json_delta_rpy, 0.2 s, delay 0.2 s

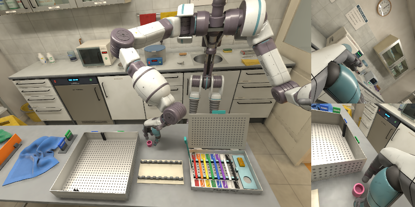R 625 -323 48, 19 -11 -98, -54 -84 0, 26, tips 22 26 153, 22 90 155, 9 54 93. L 761 229 409, 23 -97 1, -97 -23 -12, 119, tips 21 14 152, 30 -130 154, 6 -130 154. Base. Camera 1140 -125 703, -77 -22 -60, -22 97 -8

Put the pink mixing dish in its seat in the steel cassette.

{"right": {"position": {"x": -0.2, "y": -5.9, "z": -3.3}, "rotation": {"roll": 0.0, "pitch": 0.0, "yaw": 0.3}}}
